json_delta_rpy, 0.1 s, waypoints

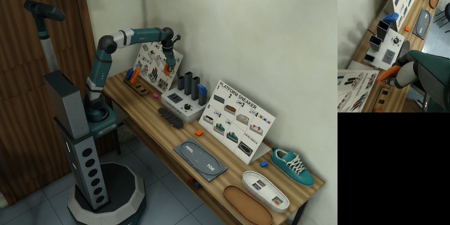R 567 -43 276, 19 57 -80, -24 -76 -60, 22, tips 15 28 124, 21 65 126, 4 66 125. Base. Camera -479 -1397 1370, 46 60 -66, 78 -62 -2

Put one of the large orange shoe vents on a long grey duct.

{"arm": {"position": {"x": 24.1, "y": -63.0, "z": 42.7}, "rotation": {"roll": 0.0, "pitch": 0.0, "yaw": -32.3}, "grip": 0.08, "thumb": {"thumb_x": 1.3, "thumb_y": 14.7, "thumb_z": -4.7}, "index": {"index_x": -0.5, "index_y": -11.1, "index_z": -3.1}, "middle": {"middle_x": 0.2, "middle_y": -4.6, "middle_z": -1.7}}, "base": {"forward": 0.1, "left": 0.0, "turn_left": 0.0}}
